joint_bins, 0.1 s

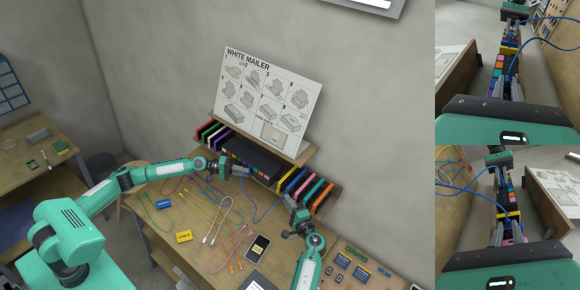R joints 62 46 -50 74 -36 46 -163, 780 -243 268, 45 89 0, 0 0 100, 19. L joints 67 24 -60 79 114 -21 42, 783 -34 266, 48 -88 0, 2 0 -100, 16. Torso joints 526. Base. Camera 72 -541 1256, 52 50 -69, 69 -73 -1

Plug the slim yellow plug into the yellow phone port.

126 130 129 130 129 129 128 44 127 132 128 133 127 129 130 36 128 128 128 128
